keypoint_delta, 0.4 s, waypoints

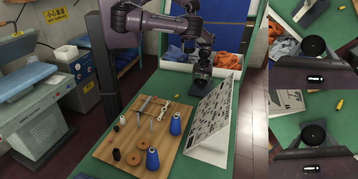R 385 646 967, 0 100 0, -84 0 55, 86. L 349 504 1180, 0 100 -1, -96 0 -27, 86. Base. Camera 756, -5 57 82, 100 9 0

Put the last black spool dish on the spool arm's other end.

R499500501514500490490502506 L500500501510500501490499497 B500500500
